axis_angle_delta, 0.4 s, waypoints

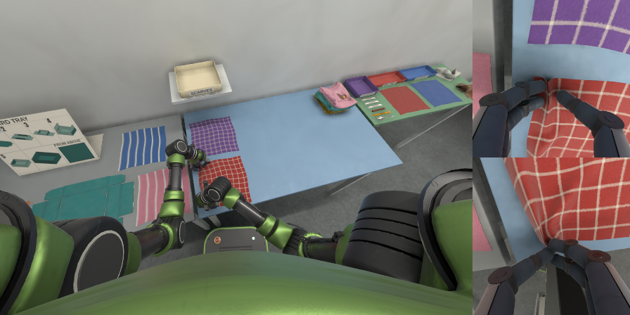R 284 118 804, 0 -2 -100, 14 -99 2, 0, tips 0 -6 143, 12 6 145, -12 6 145. L 511 181 775, 0 2 -100, 28 -96 -2, 15, tips 0 15 143, 12 -16 145, -12 -16 145. Base. Camera 97 -2 1634, 48 -2 -88, -4 -100 0

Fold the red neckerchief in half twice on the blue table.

right position: 0.0 0.0 0.0; thumb: 0.0 0.8 -0.3; index: 0.0 -0.8 -0.3; middle: 0.0 -0.8 -0.3
left position: 0.1 -0.3 -0.1; rotation: 0.79 0.53 -0.31 0.1; gripper: 0.0; thumb: 0.0 -1.3 -0.4; index: 0.0 1.2 -0.3; middle: 0.0 1.2 -0.3
base: 0.0 0.0 0.0
